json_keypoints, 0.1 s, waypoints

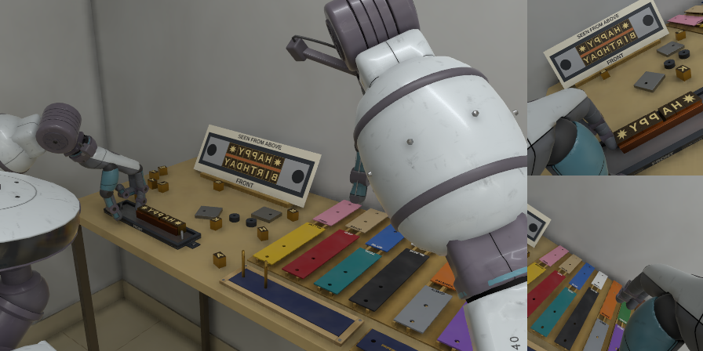R 651 -320 287, 0 0 -100, 100 0 0, 119, tips 21 -14 152, 30 130 154, 6 130 155. L 646 324 28, 0 -12 -99, -100 0 0, 22, tips 21 -29 153, 22 -88 154, 9 -54 93. Base. Camera 25 -616 562, 71 59 -38, 64 -77 1
{"right": {"points": [650.5, -319.9, 406.7, 581.0, -320.1, 286.6, 720.0, -320.1, 286.7], "thumb": [21.3, -13.6, 151.9], "index": [30.0, 129.6, 153.6], "middle": [5.7, 130.3, 154.5]}, "left": {"points": [646.5, 337.7, 147.2, 625.3, 323.7, 28.1, 667.3, 323.7, 28.0], "thumb": [21.1, -28.7, 152.9], "index": [22.4, -87.7, 154.4], "middle": [8.8, -54.4, 93.2]}, "base": [0.0, 0.0, 0.000]}

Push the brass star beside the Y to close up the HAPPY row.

{"right": {"points": [650.5, -320.2, 406.5, 581.1, -320.3, 286.5, 720.1, -320.3, 286.6]}, "left": {"points": [646.4, 333.0, 147.3, 625.3, 319.0, 28.1, 667.1, 318.9, 28.1], "thumb": [21.3, -28.2, 153.0], "index": [21.4, -87.6, 155.4], "middle": [8.8, -53.8, 93.0]}, "base": [-0.4, 0.3, 0.000]}
